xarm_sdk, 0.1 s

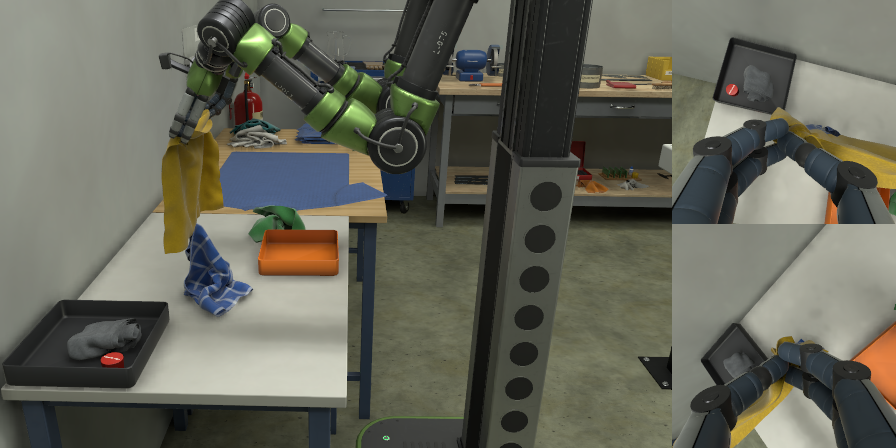R 594 -61 417, 45 0 -89, -59 -75 -30, 0, tips 0 -5 145, 12 4 146, -12 5 147. L 595 160 416, 45 0 -89, 11 -99 6, 0, tips 0 3 143, 12 -5 145, -12 -3 147. Base. Camera 300 1297 686, 0 -93 -37, -100 -1 1
right.set_servo_cartesian([594.3, -61.3, 416.8, -161.6, -19.7, -44.8])
right.set_gripper_position(0)
right.move_thumb(0.0, -5.0, 144.8)
right.move_index(11.5, 4.0, 146.4)
right.move_middle(-11.5, 5.1, 147.0)
left.set_servo_cartesian([594.7, 159.7, 416.5, 176.4, -26.5, 8.2])
left.set_gripper_position(0)
left.move_thumb(0.0, 3.3, 143.5)
left.move_index(11.5, -4.9, 145.4)
left.move_middle(-11.5, -3.1, 146.6)
base.move(0.0, 0.0, 0.0)

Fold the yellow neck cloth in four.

right.set_servo_cartesian([598.6, -66.6, 386.4, -162.3, -18.8, -44.9])
right.set_gripper_position(2)
right.move_thumb(0.0, 14.4, 133.8)
right.move_index(11.5, -12.4, 138.2)
right.move_middle(-11.5, -11.7, 138.1)
left.set_servo_cartesian([598.7, 154.5, 386.6, 177.7, -25.3, 5.4])
left.move_thumb(0.0, -13.9, 133.6)
left.move_index(11.5, 8.5, 138.7)
left.move_middle(-11.5, 13.2, 138.4)
